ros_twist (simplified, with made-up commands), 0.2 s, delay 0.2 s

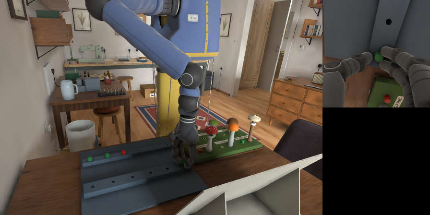R 734 -376 800, 0 1 -100, -98 -18 0, 15, tips 0 -19 177, 15 18 178, -15 18 178. Base. Camera 1310 -721 1293, -86 35 -36, 37 93 3

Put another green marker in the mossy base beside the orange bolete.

twist: {linear: {x: 0.000, y: -0.002, z: -0.001}, angular: {x: 0.00, y: 0.00, z: 0.00}}
gripper: {position: 0.005}
thumb: {thumb_x: 0.000, thumb_y: 0.015, thumb_z: 0.000}
index: {index_x: 0.000, index_y: -0.013, index_z: 0.000}
middle: {middle_x: 0.000, middle_y: -0.011, middle_z: 0.000}
cmd_vel: {linear: {x: 0.000, y: 0.000}, angular: {z: 0.00}}
